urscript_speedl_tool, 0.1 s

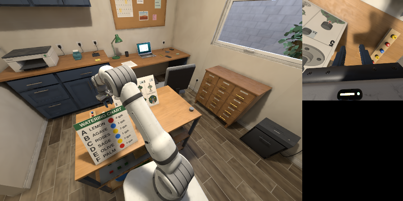R -339 572 571, 0 100 0, -51 1 -86, 34. Base. Camera 743, 0 68 73, 100 0 0

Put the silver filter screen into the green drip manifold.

speedl(in_tool([-0.173, 0.083, 0.138, -0.02, -0.01, -0.07]), a=5)
rq_move(177)
set_base([0.000, 0.000, 0.00])
